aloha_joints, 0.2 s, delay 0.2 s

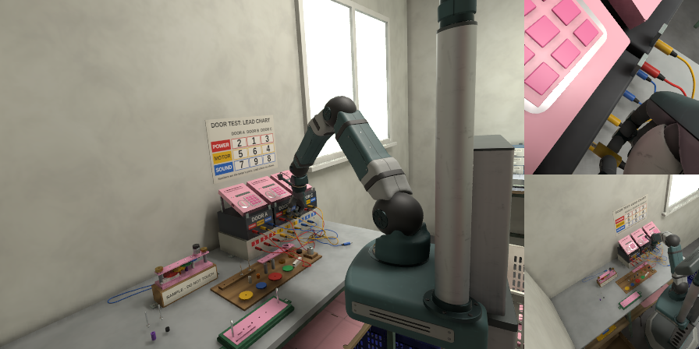R joints 34 32 98 38 73, 539 -279 107, 30 49 -82, -14 -83 -55, 0, tips 18 36 106, 19 56 108, 7 45 62. Torso joints 569. Camera -76 733 527, 58 -79 -18, -81 -57 -10
[0.593, 0.563, 1.718, 0.672, 1.269, 0.00, 0.018, 0.036, 0.106, 0.019, 0.056, 0.108, 0.007, 0.045, 0.062, 0.569]

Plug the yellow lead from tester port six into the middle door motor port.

[0.582, 0.596, 1.665, 0.681, 1.281, 0.00, 0.022, 0.055, 0.094, 0.023, 0.038, 0.095, 0.007, 0.045, 0.062, 0.569]
